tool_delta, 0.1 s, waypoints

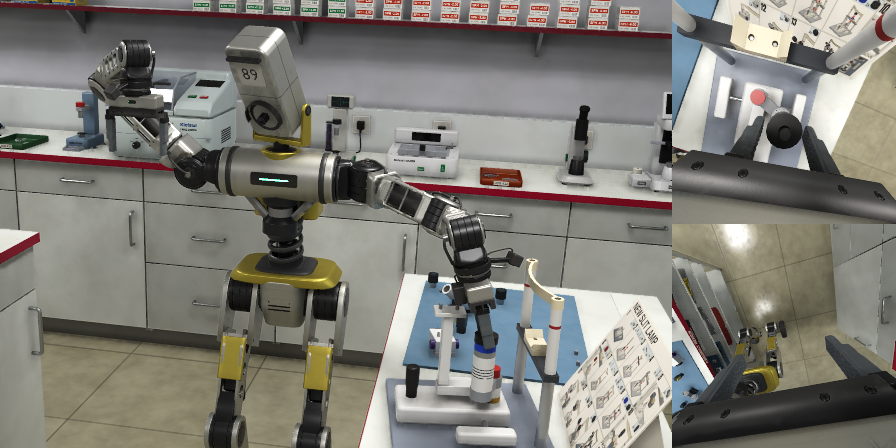R -433 363 1807, 0 100 0, -98 0 18, 110. L 312 625 1432, 26 96 -1, -1 -1 -100, 54. Base. Camera 846, 1 28 96, 100 -4 0

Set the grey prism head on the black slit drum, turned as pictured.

L499500501500500500500 B500500500
